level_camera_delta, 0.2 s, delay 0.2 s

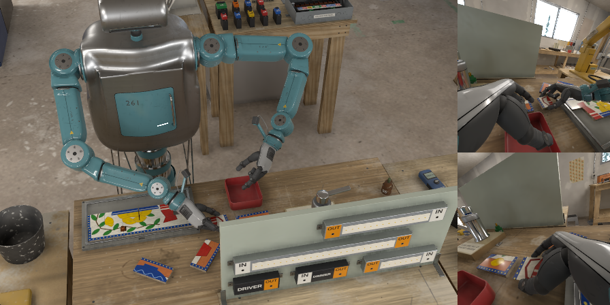R -40 1356 1185, 79 58 22, 26 0 -96, 32, tips 15 14 124, 16 78 125, 6 44 63. L 36 1277 1308, -75 64 -15, -20 0 98, 50, tips 15 -2 124, 15 -91 125, 6 -44 74. Base. Camera 1381, 0 67 75, 100 1 0

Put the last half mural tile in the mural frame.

R445470536500504499485t502522496i501478495m500500500 L500500500500500500499t500499501i500500500m500500500 B500500500
